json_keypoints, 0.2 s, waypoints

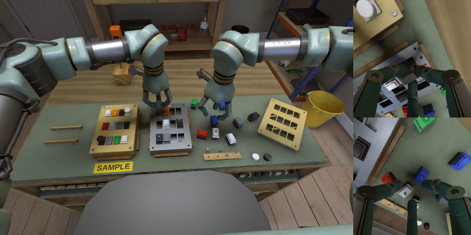R 478 -165 112, 0 0 -100, 10 -99 0, 38, tips 0 -27 147, 23 14 147, -23 14 146. L 543 33 110, 6 -1 -100, 100 -1 6, 19, tips 0 16 146, 15 -8 146, -17 -8 146. Base. Head -4 52. Camera 102 -6 581, 61 -4 -79, -7 -100 0
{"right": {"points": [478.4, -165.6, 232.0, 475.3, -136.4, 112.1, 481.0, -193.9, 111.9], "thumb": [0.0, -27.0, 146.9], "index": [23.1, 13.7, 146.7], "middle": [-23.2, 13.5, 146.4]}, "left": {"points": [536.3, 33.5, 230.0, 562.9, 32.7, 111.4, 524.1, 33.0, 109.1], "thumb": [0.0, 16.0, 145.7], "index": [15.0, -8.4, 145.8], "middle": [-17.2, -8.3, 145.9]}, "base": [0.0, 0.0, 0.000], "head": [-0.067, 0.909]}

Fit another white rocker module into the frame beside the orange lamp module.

{"right": {"points": [478.5, -183.2, 231.6, 482.1, -154.1, 111.7, 474.3, -211.2, 111.4], "thumb": [0.0, -27.1, 146.9], "index": [23.2, 14.0, 146.7], "middle": [-23.0, 13.1, 146.4]}, "left": {"points": [536.6, 33.7, 218.7, 556.0, 32.7, 99.7, 532.0, 32.9, 98.2], "thumb": [0.0, 11.9, 144.1], "index": [1.5, -4.4, 139.1], "middle": [-5.1, -5.1, 140.8]}, "base": [-0.1, 0.1, 0.000]}
